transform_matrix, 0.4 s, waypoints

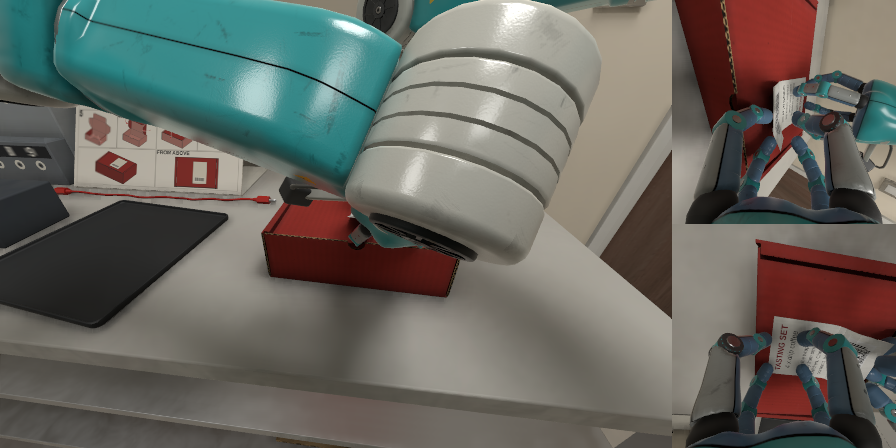R 538 -21 888, 0 0 -100, -76 65 0, 43, tips 0 -27 123, 28 0 123, 0 29 124, -27 0 123. L 445 -26 905, 83 0 -56, 40 70 59, 29, tips 0 21 123, 26 0 123, 0 -21 123, -21 0 123. Base. Head 6 32. Camera 165 9 1055, 85 8 -52, 10 -100 0
right matrix: -0.653 -0.758 -0.003 0.538 -0.758 0.653 0.003 -0.021 -0.001 0.004 -1.000 0.888; gripper: 0.043; thumb: 0.000 -0.027 0.123; index: 0.028 0.000 0.123; middle: 0.000 0.029 0.124; ring: -0.027 0.000 0.123
left matrix: -0.399 0.399 0.826 0.445 0.711 0.703 0.003 -0.026 -0.579 0.588 -0.564 0.905; gripper: 0.029; thumb: 0.000 0.021 0.123; index: 0.026 0.000 0.123; middle: 0.000 -0.021 0.123; ring: -0.021 0.000 0.123
base: 0.000 0.000 0.000
head: 0.098 0.551

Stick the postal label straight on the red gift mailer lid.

right matrix: -0.656 -0.755 0.001 0.540 -0.755 0.656 0.000 -0.023 -0.001 0.000 -1.000 0.876; gripper: 0.027; index: 0.027 0.000 0.123; middle: 0.000 0.023 0.123; ring: -0.031 0.000 0.124
left matrix: -0.402 0.400 0.823 0.445 0.711 0.703 0.005 -0.027 -0.577 0.587 -0.568 0.906; index: 0.020 0.000 0.123; ring: -0.020 0.000 0.123
